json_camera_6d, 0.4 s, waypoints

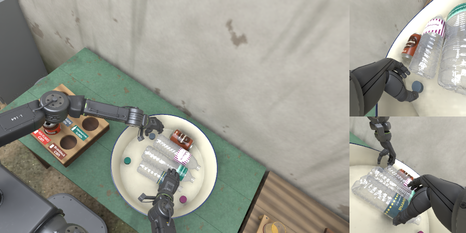R -42 267 1033, -18 15 97, 49 -84 22, 79, tips 12 -7 104, 17 86 105, 3 85 105, -11 85 102, -24 85 87. L -102 79 1173, -18 49 85, -92 22 -32, 45, tips 12 -11 104, 18 -68 105, 3 -68 105, -10 -68 102, -23 -70 91. Base. Camera 1119, 18 -48 -86
{"right": {"position": [-0.042, 0.267, 1.033], "rotation": [-0.851, -0.519, -0.073, 0.494, -0.841, 0.222], "gripper": 0.079, "thumb": [0.012, -0.007, 0.104], "index": [0.017, 0.086, 0.105], "middle": [0.003, 0.085, 0.105], "ring": [-0.011, 0.085, 0.102], "little": [-0.024, 0.085, 0.087]}, "left": {"position": [-0.102, 0.079, 1.173], "rotation": [0.346, 0.846, -0.406, -0.920, 0.221, -0.323], "gripper": 0.045, "thumb": [0.012, -0.011, 0.104], "index": [0.018, -0.068, 0.105], "middle": [0.003, -0.068, 0.105], "ring": [-0.010, -0.068, 0.102], "little": [-0.023, -0.070, 0.091]}, "base": [0.000, 0.000, 0.000]}

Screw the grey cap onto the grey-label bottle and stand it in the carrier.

{"right": {"position": [-0.044, 0.275, 1.070], "rotation": [-0.848, -0.527, -0.058, 0.504, -0.836, 0.217], "gripper": 0.079, "thumb": [0.012, -0.007, 0.104], "index": [0.017, 0.086, 0.105], "middle": [0.003, 0.085, 0.105], "ring": [-0.011, 0.085, 0.102], "little": [-0.024, 0.085, 0.087]}, "left": {"position": [-0.106, 0.085, 1.184], "rotation": [0.352, 0.845, -0.403, -0.919, 0.229, -0.321], "gripper": 0.044, "thumb": [0.012, -0.011, 0.105], "index": [0.018, -0.068, 0.105], "middle": [0.003, -0.068, 0.105], "ring": [-0.010, -0.068, 0.102], "little": [-0.023, -0.070, 0.091]}, "base": [0.000, 0.000, 0.000]}
